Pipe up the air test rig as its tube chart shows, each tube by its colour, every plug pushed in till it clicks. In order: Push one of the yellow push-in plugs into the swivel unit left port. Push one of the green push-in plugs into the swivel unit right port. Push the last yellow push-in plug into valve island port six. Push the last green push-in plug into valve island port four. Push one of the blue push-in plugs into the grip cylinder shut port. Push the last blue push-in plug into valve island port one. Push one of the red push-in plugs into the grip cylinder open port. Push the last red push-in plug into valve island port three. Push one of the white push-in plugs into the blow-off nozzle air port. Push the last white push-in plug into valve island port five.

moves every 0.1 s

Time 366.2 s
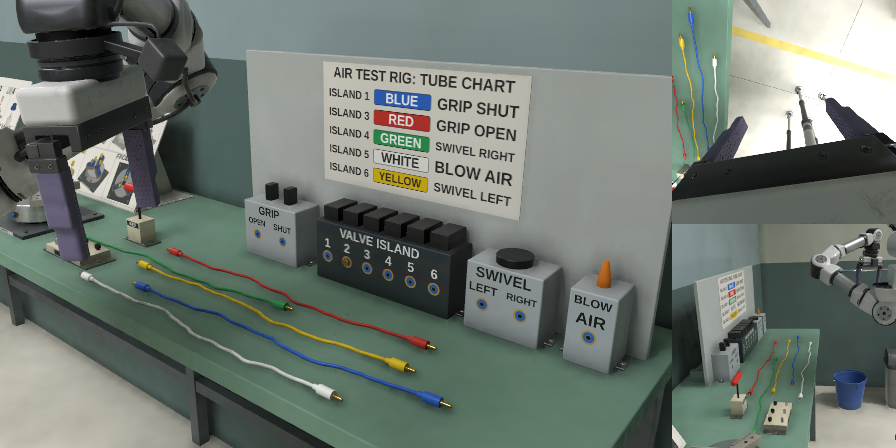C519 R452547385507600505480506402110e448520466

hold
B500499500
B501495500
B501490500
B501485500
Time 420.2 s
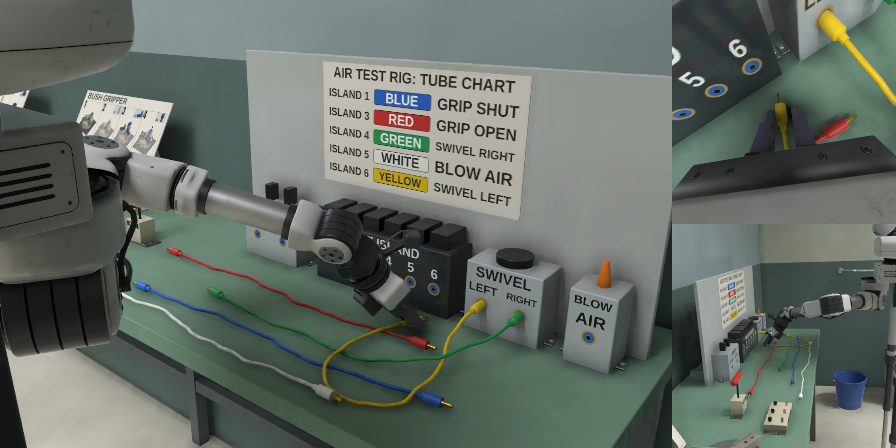C519 R533628494555578530548500412022e414557479

hold
hold
hold
R500500500500500500477
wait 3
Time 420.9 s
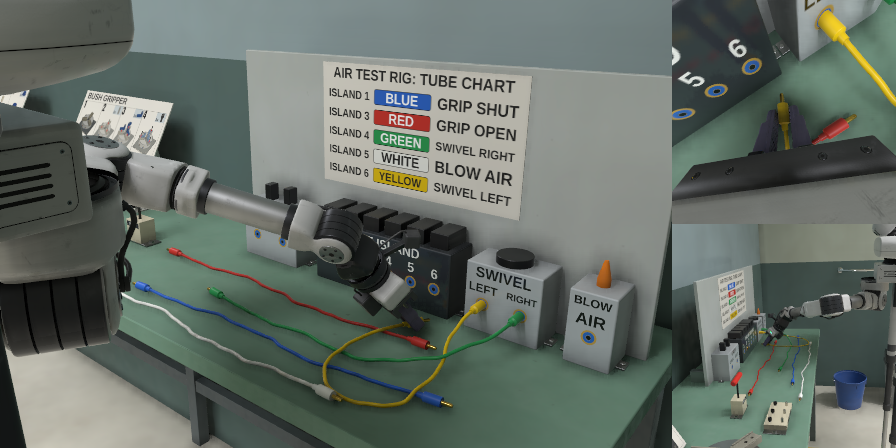C519 R533627494555578530548500412014e414557479

hold
hold
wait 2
R500495500500499500500
R500491500500497500500
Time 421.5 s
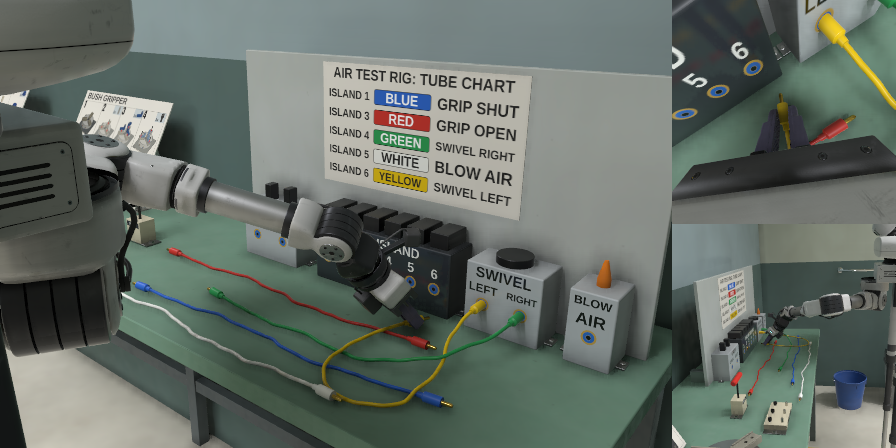C519 R533626494555578531549500413014e414557479

R500489501500492500500
R501489501500488500500
R502490501500485500500
R502489501500484500500
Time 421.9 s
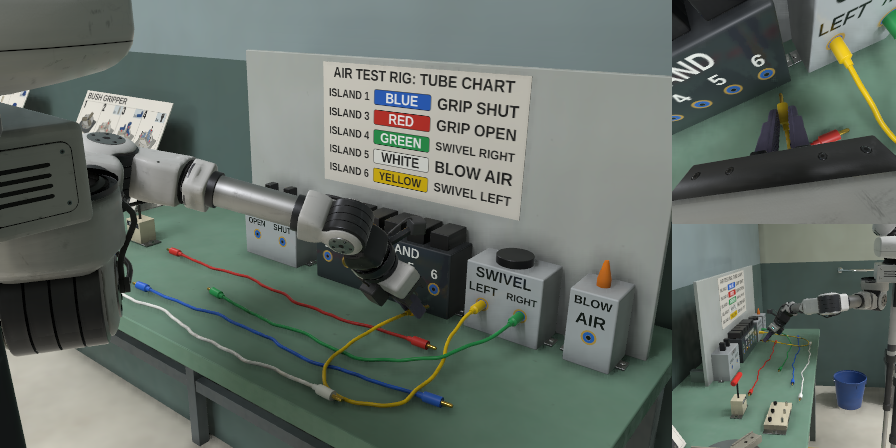C519 R533622495548578540564500423014e417556480

R502490503500485500500
R503490504500486500500
R503491505500490500500e513492502
R503492505500495500500e508492501
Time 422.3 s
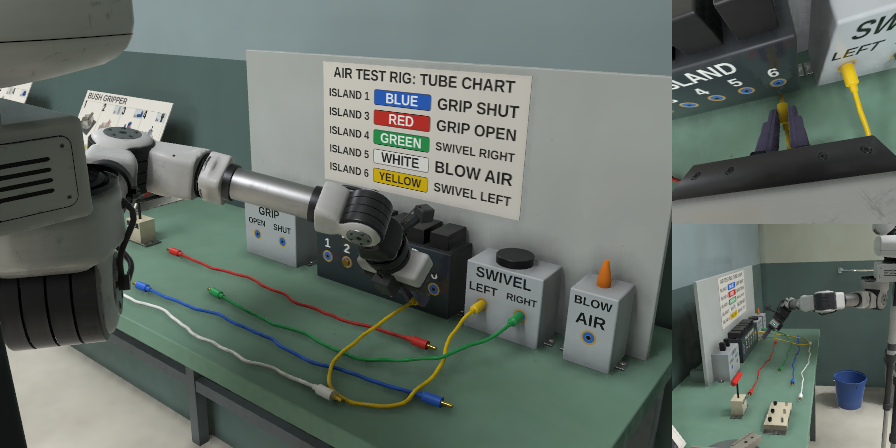C519 R534617497540578548577500436014e423554481

hold
hold
R501499500
hold
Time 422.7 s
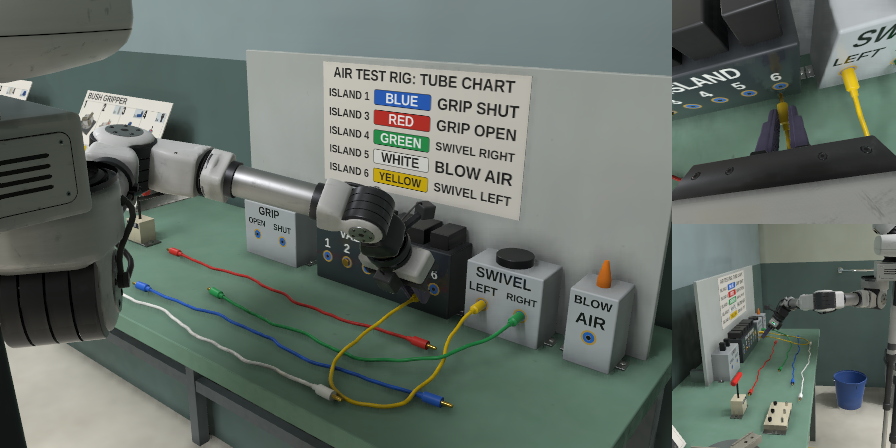C519 R535617497540578548577500436014e424554481

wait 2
R500501501
R502501502
R504502503
R504502503
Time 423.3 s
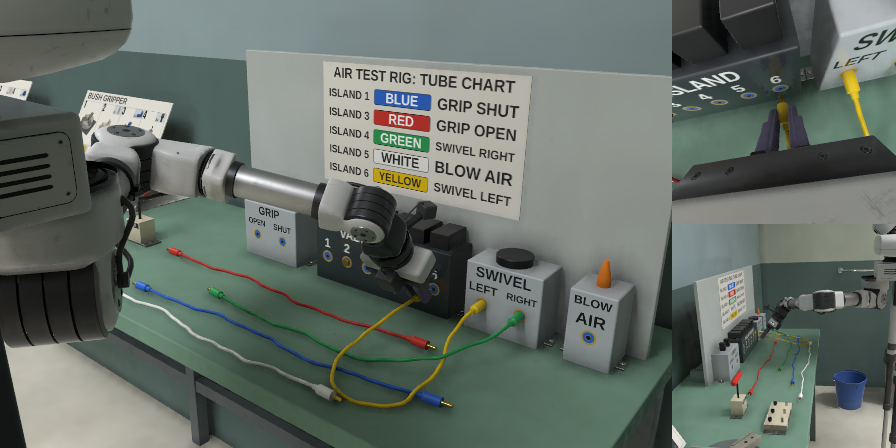C519 R536617498540578548577500436014e425554481

R504500504
R503499505
R503500504
R503500504
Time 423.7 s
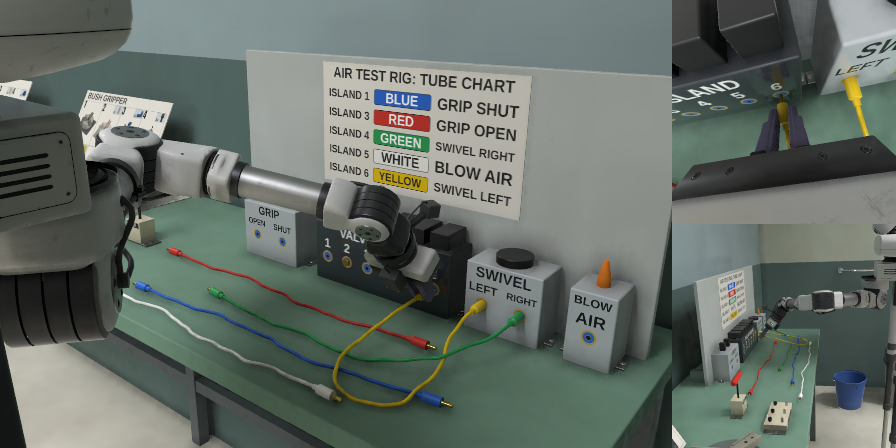C519 R537617499540578548577500436014e426554481

R504500505
R505501506
R504501506
R504501506
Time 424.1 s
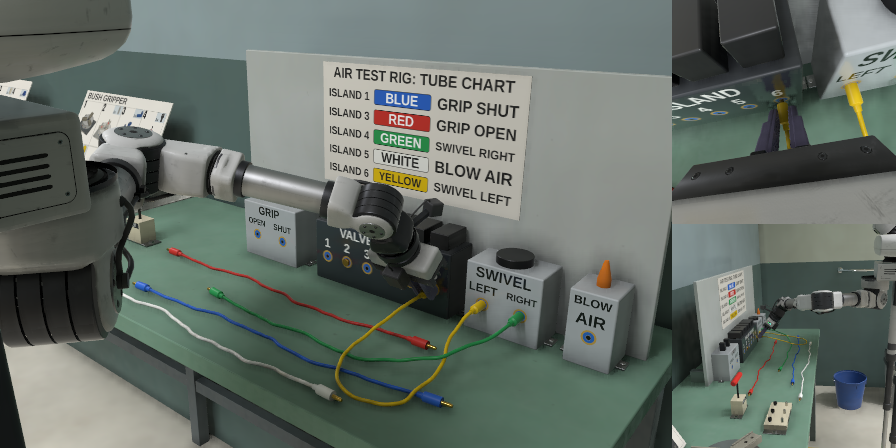C519 R538617501540578548577500436014e427554481

R505501507
R506501509
R507501510
hold
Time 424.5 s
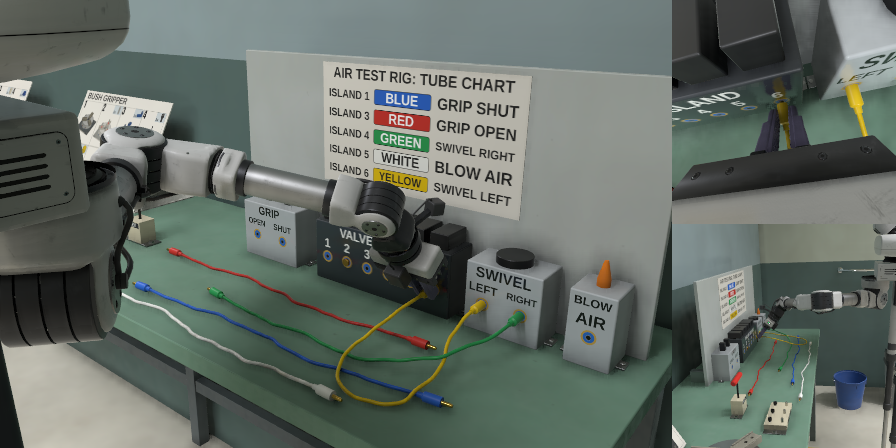C519 R539617501539579547577500436014e428554481

R504501507
R503501505
R501501503
R500501502
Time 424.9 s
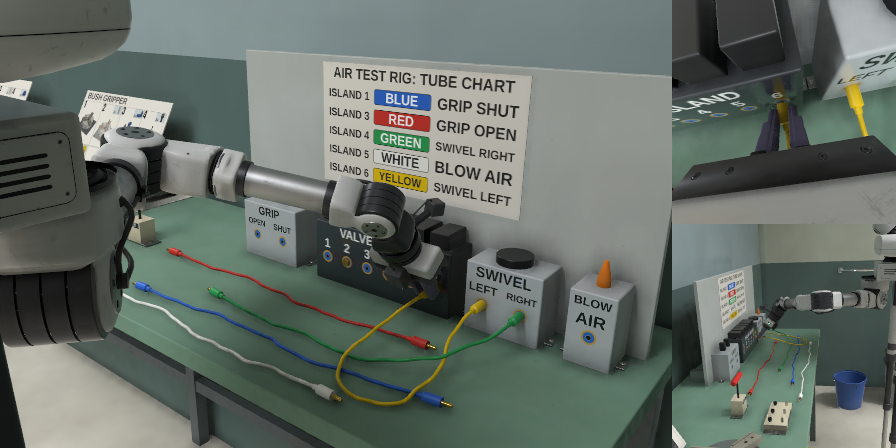C519 R539617501540578548577500436014e427555481

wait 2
R500500501
hold
R500499501501500500500
R501499502
R503499504
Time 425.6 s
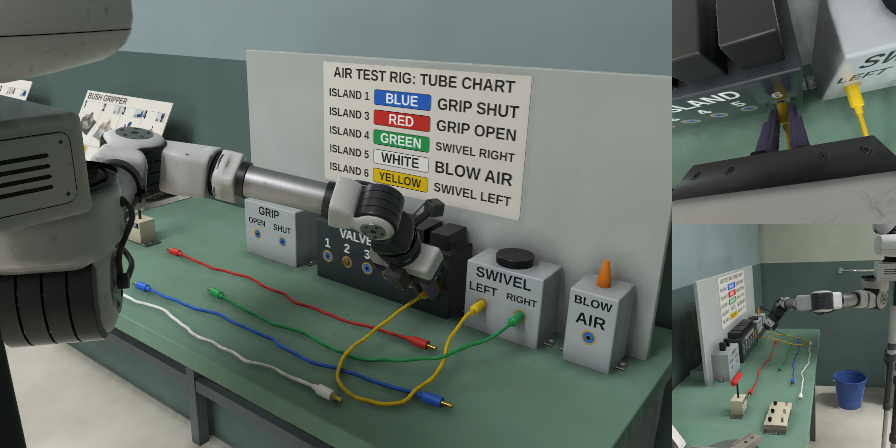C519 R539617501540578548577500436014e427555481

R504499506
R505499508
R507499509
R507499510
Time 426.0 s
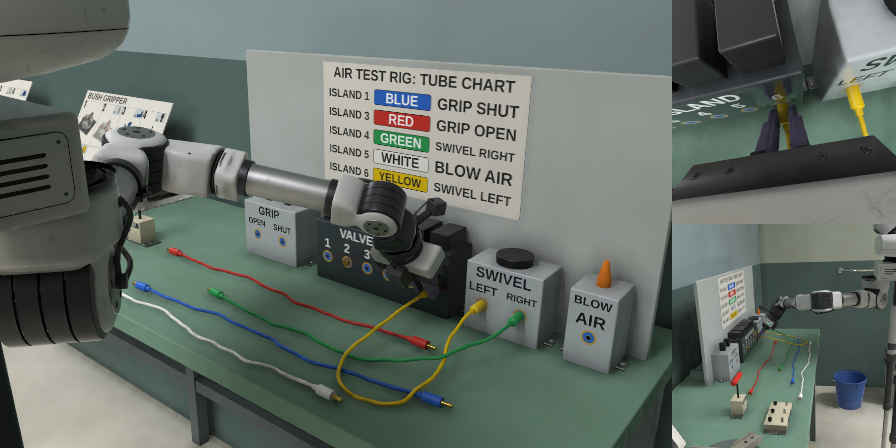C519 R539617502539579547577500436014e428555481

R505499507
R502499503
R501499502
R499499500
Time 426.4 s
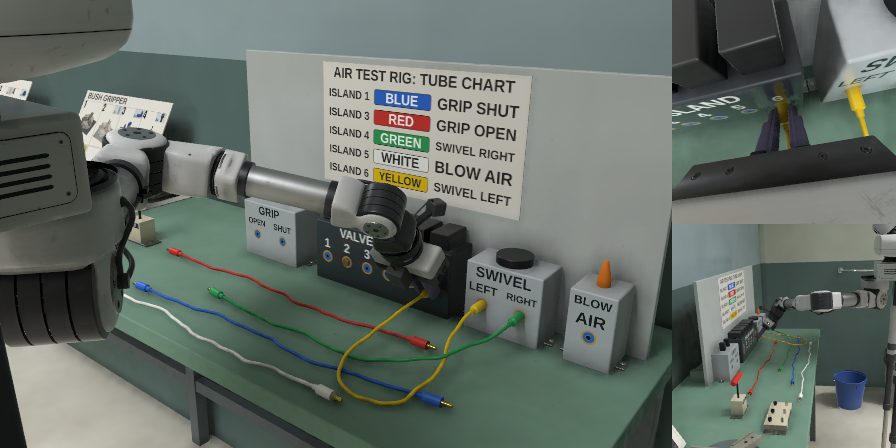C519 R539617502540578548577500436014e428555481

R498499498
R497498497
hold
hold
R499499499500500500500
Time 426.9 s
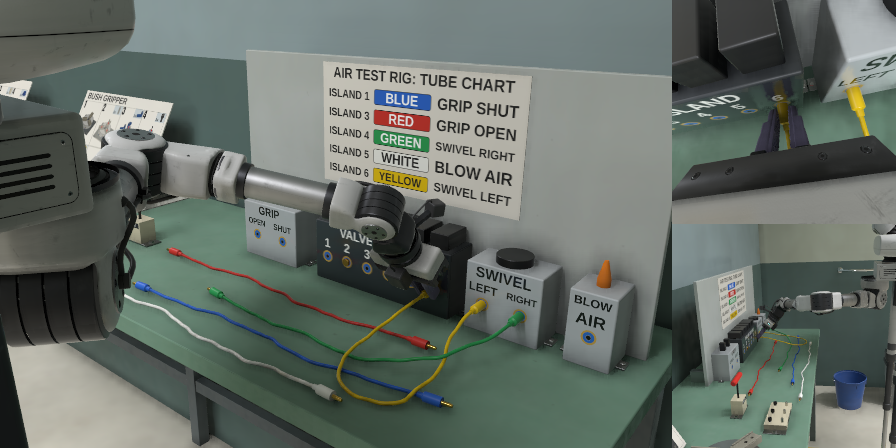C519 R539617502541577549577500436014e427555481

hold
hold
R499499499
R500500500
hold
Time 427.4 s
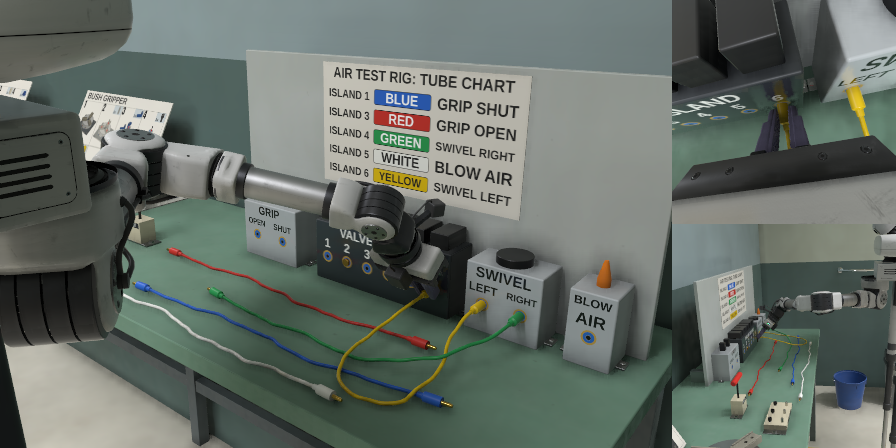C519 R539617502541577549577500436014e427555481

hold
hold
R500500500500500500518
hold
hold
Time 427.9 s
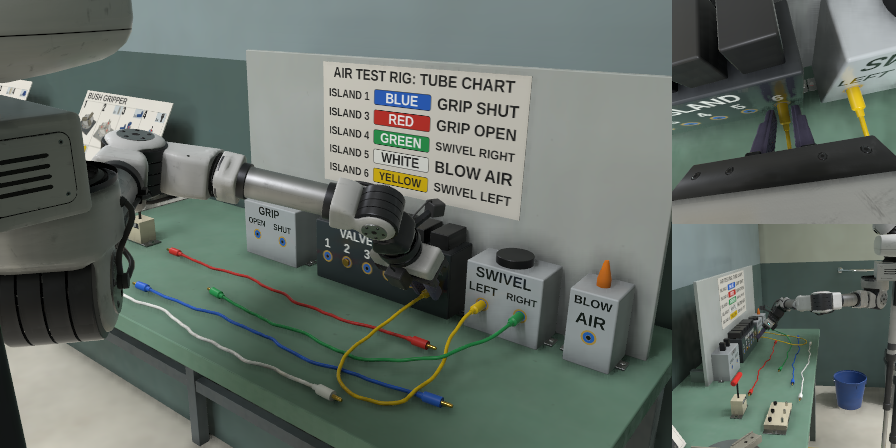C519 R539617502541577549577500436029e427555481

hold
R499499499
R495489494
R489475488500499500500
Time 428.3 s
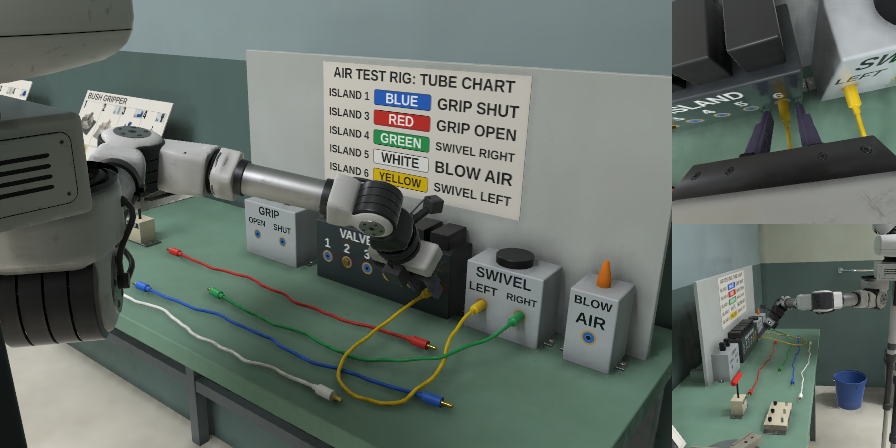C519 R538616501541577549577500436032e426554481

R482468486500497500500
R476469488499494500500
R469477496499489500500
R463487505500484500500
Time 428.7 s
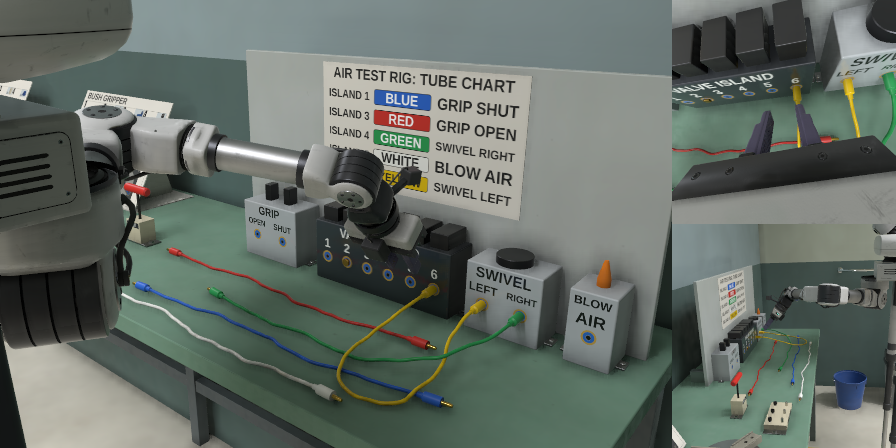C519 R526602497534577553584500446032e419547479

R460494510500482500500
R458498512500481500500e480491493
R458500513500481500500
R458500513500481500500
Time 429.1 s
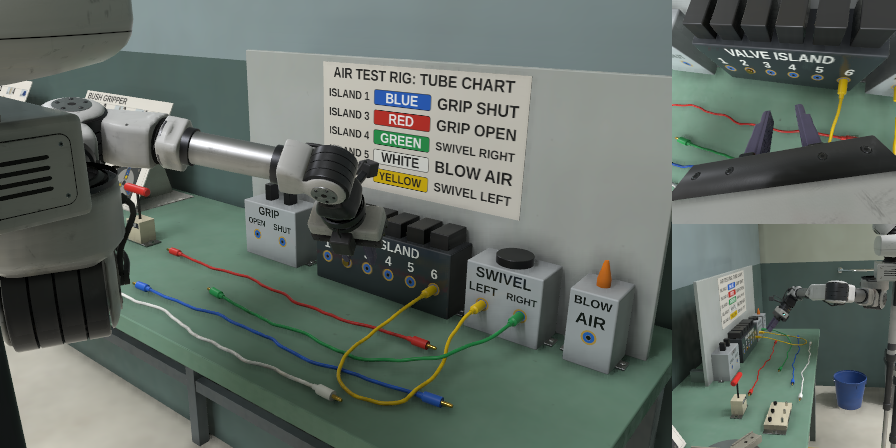C519 R510601501521577560595500468032e410543476

R458500512500481501500
R458499512500481501500
R459499513500482500500
R459499513500482500500
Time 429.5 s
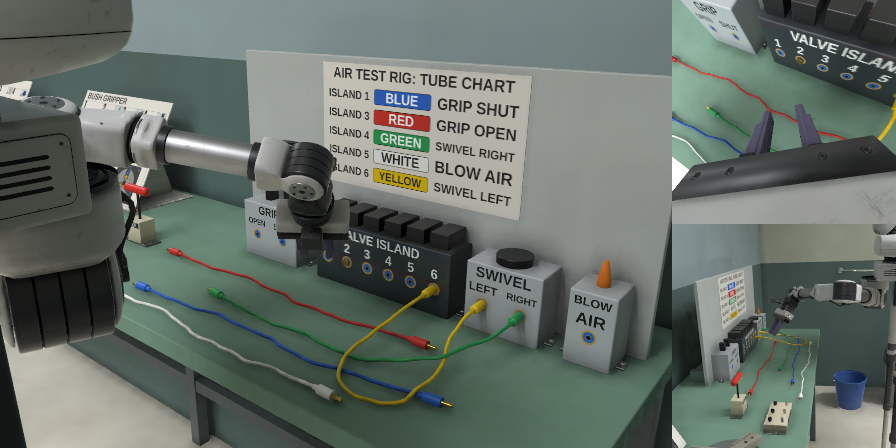C519 R490601508501577563600499499032e401542473

R458500512500481500500
R458500512500481500500
R458499513500481500500
R458499513500481501500
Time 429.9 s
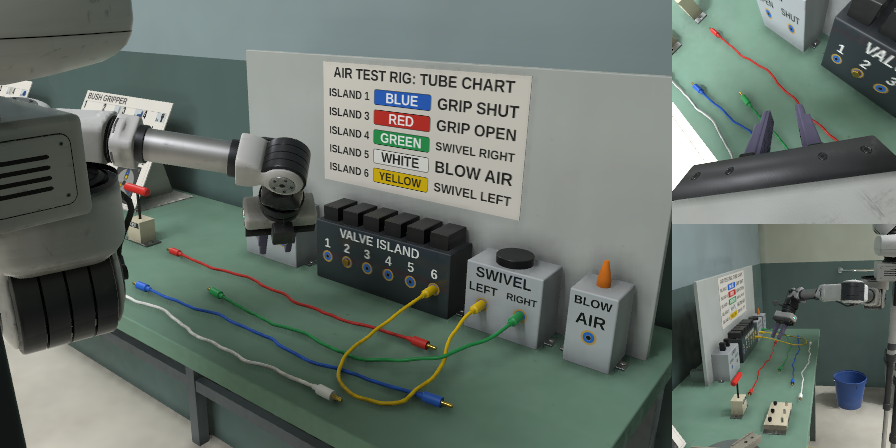C519 R471601513483577561596499527032e394542469

R459503512499481501500
R460507512500482500500
R461514512500482500500
R464521510500482500500
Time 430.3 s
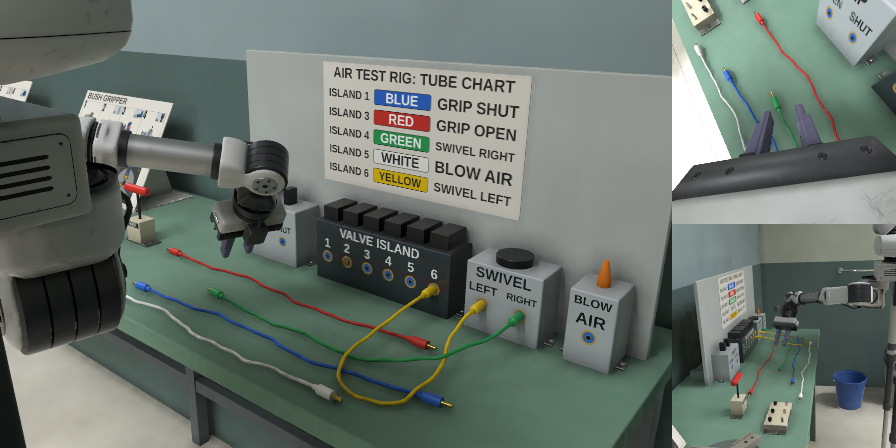C519 R456604518469578555587500550032e388544466

R471529508500482500500
R477534507500484500500
R484532505500490501500
R489526503
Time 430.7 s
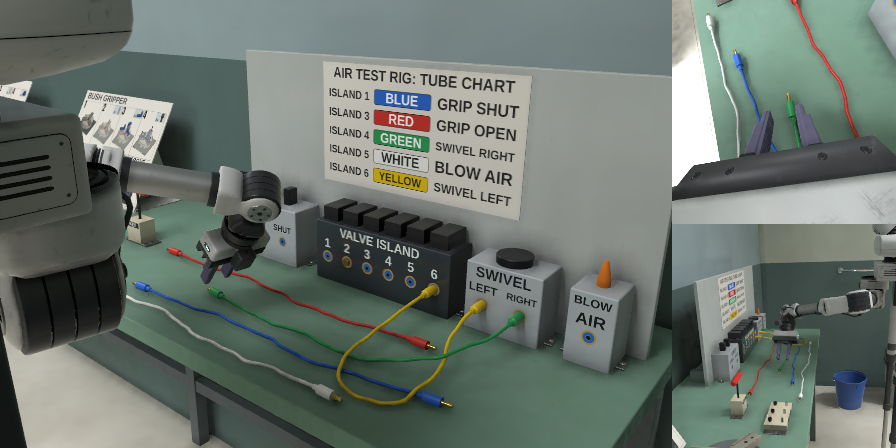C519 R445619521457578546573500568032e387551467

R494516501500499500500
hold
hold
hold
R509500502
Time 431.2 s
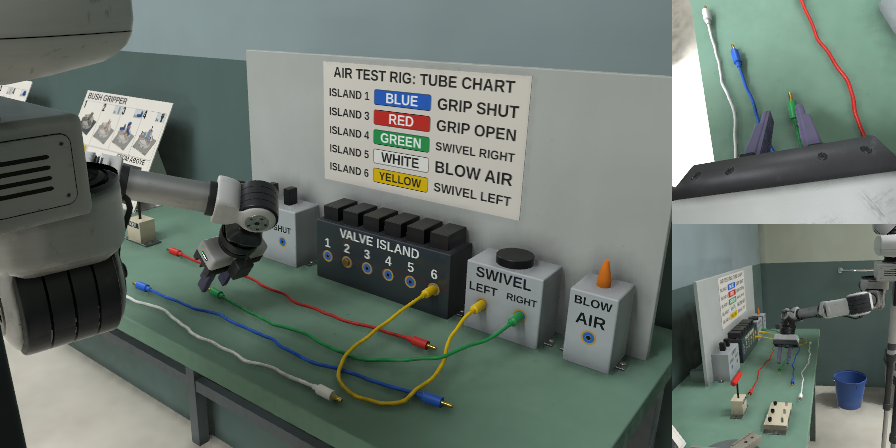C519 R444622521457578546573500569032e387554467

R515501503501499500500
R512501502
R504500500500500500500
R500500500
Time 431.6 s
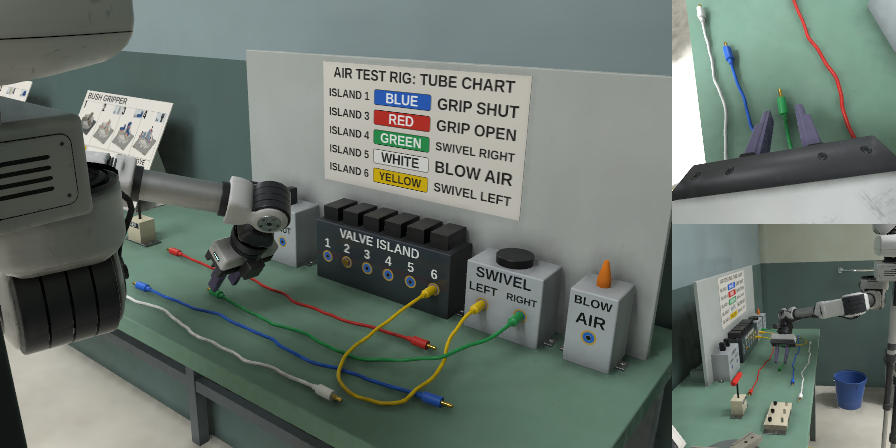C519 R449622522456577546572500569032e391554470

hold
hold
hold
R499500500
R497502502500499500500
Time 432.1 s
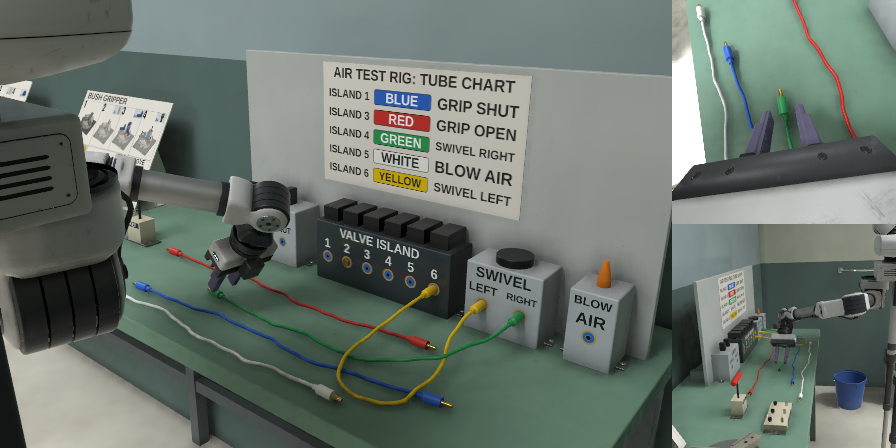C519 R448622522457578546572500569032e390554470

R496503503500498500500
R496503504500498500500
R497503503500498500500
R497503503500498500500
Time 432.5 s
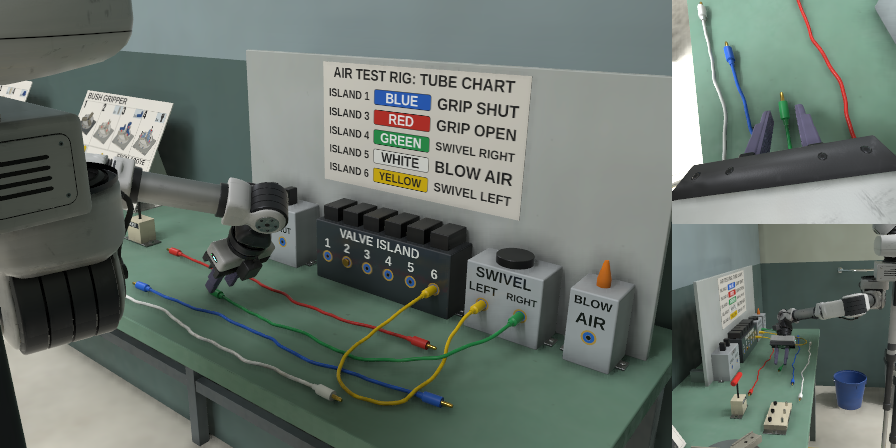C519 R447623523456578545571500571032e390555470

R496503503500498500500
R496503503500498500500
R497504502500498500500
R499505502
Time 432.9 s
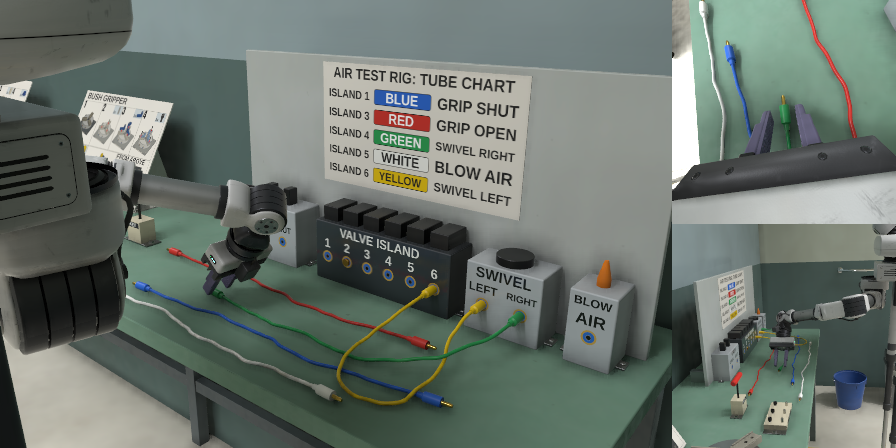C519 R445625525454578543568500573032e390556470

R500506501
R500506500
R500505500
R500505500
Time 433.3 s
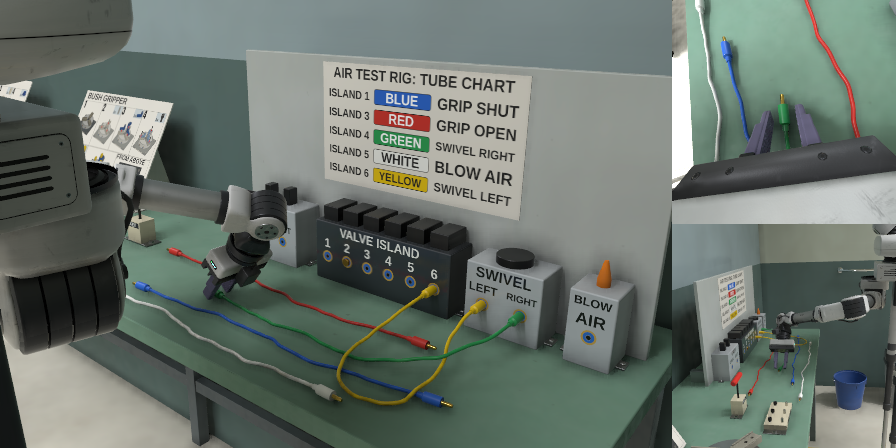C519 R445627525454578543568500573032e391558470

R500506500
R500505500
R500500500
hold
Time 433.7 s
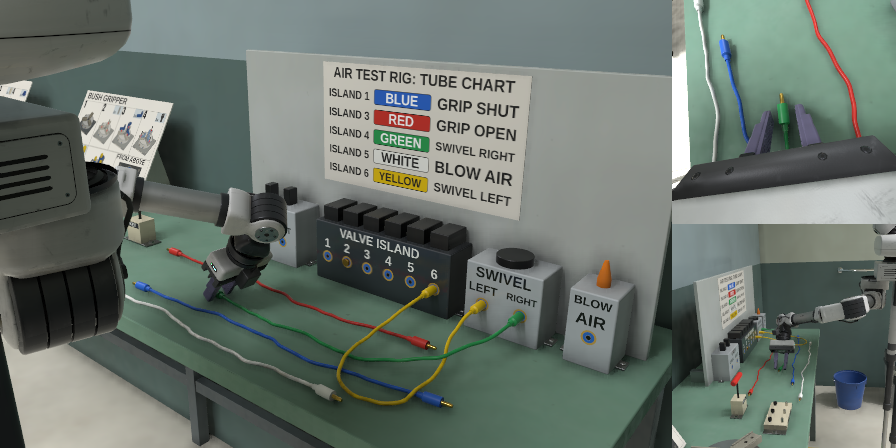C519 R445628525454578543568499573032e391558470

hold
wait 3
R500500500500500500468
hold
hold
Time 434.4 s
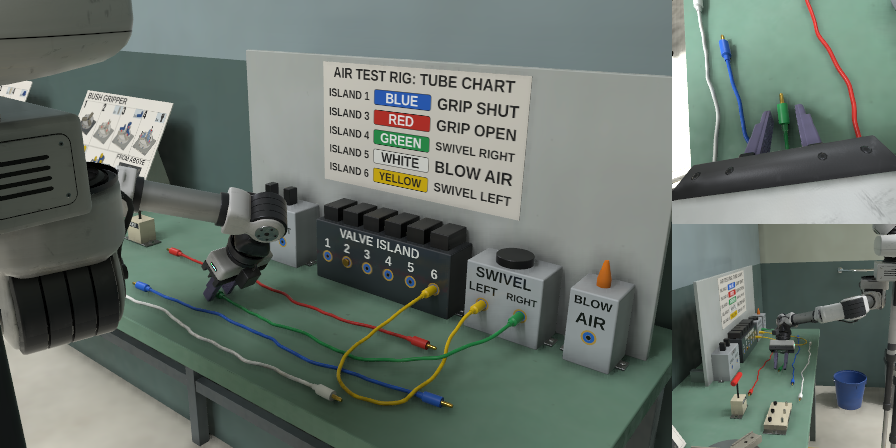C519 R445628525454578543568500573028e391558470

hold
hold
hold
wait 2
R503487499
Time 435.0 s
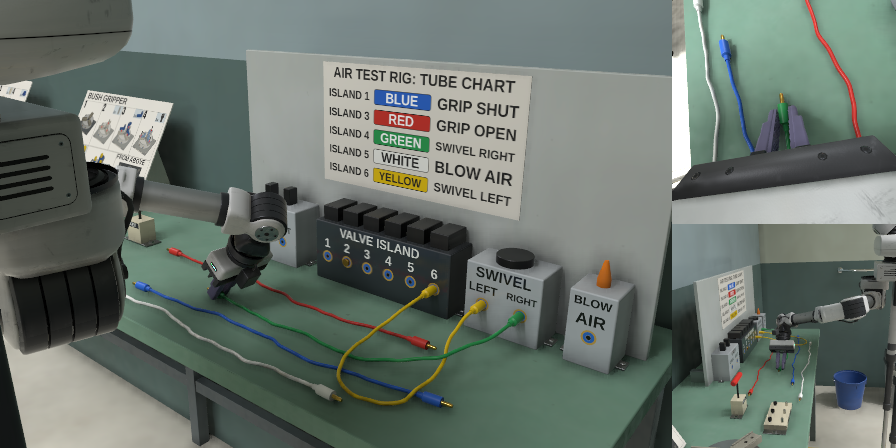C519 R445628525454578543568500573014e391558470

R506472498
R508462498500503500500
R508458498500507500500
R508456498499512500500
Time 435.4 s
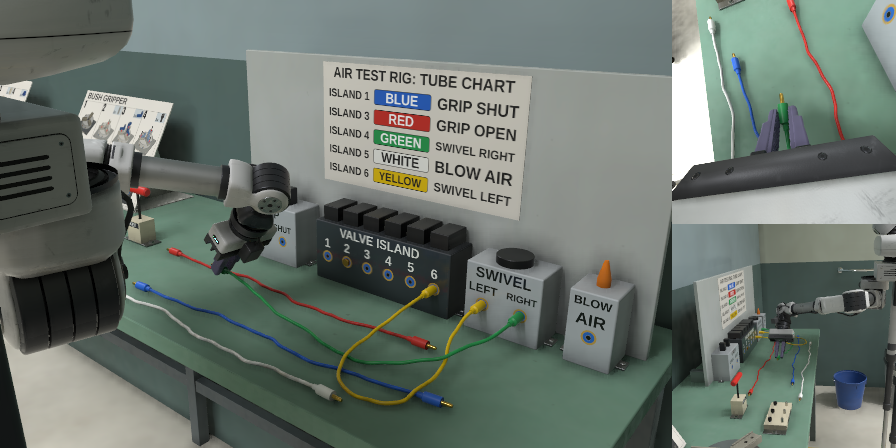C519 R448615524455578545570500571014e390550469

R509455499499516500500
R509455499500518500500
R510456498500518500500
R514458496500518500500
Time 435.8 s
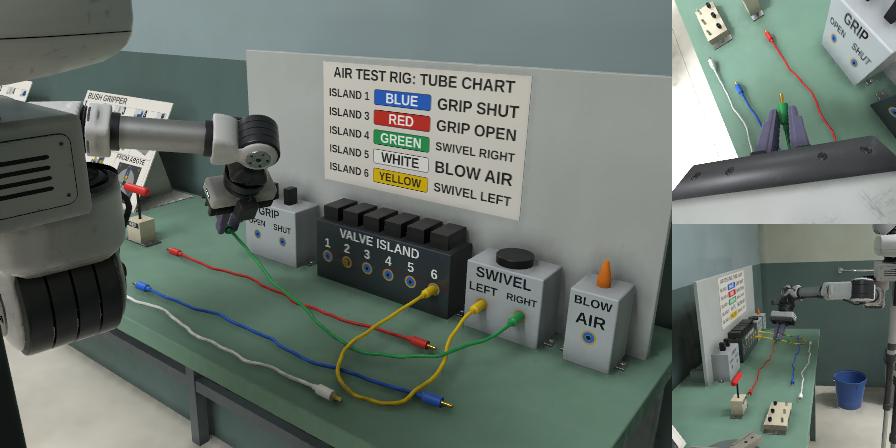C519 R452593523469578555587500549014e385539463

R519461494500519500500
R527469492500519500500
R534478489500518500500
R540489487500518500500
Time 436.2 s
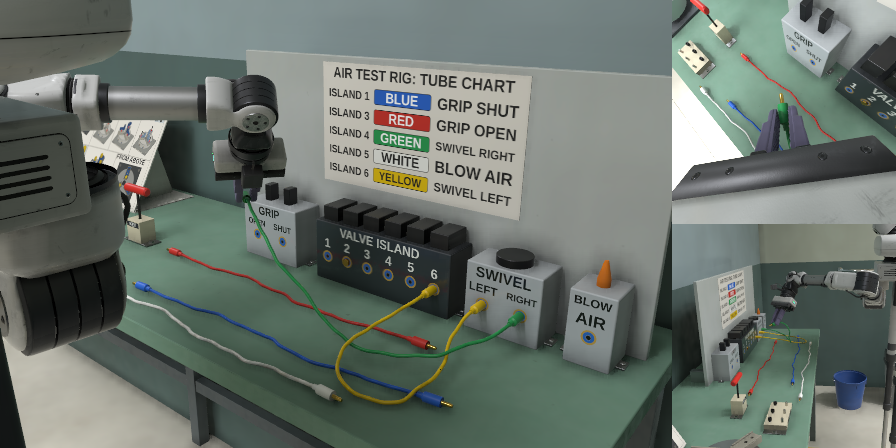C519 R463580520485578561597500523014e385533461

R543499486500519500500
R543506486500519499500
R542509486500519499500
R542510485500519500500
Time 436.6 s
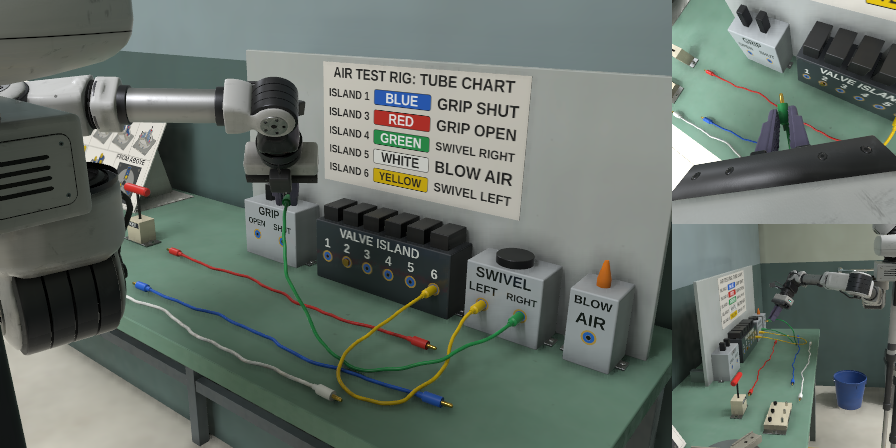C519 R482581513503578563600500495014e391535465

R542511486500518500500
R541514487499518500500
R539518489499519500500
R536524494500519500500
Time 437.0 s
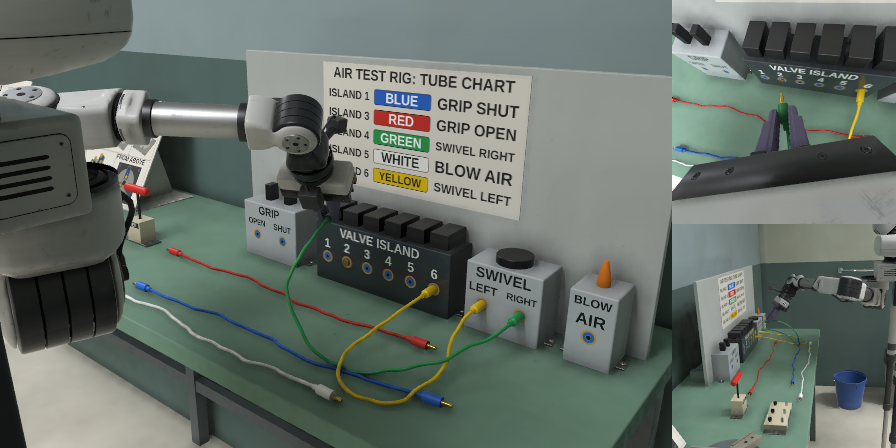C519 R498586508518578560596501471014e398540471

R533530498500518499500
R527535502500518499500
R521539506500518500500
R514540510500514500500
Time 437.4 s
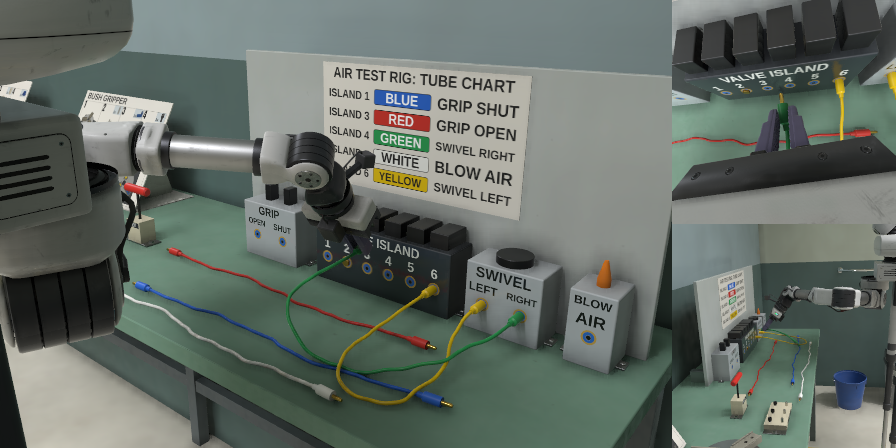C519 R511599508534578553584500445014e401550475

R510540511500509500500
R508533509
R505524507
R502513504
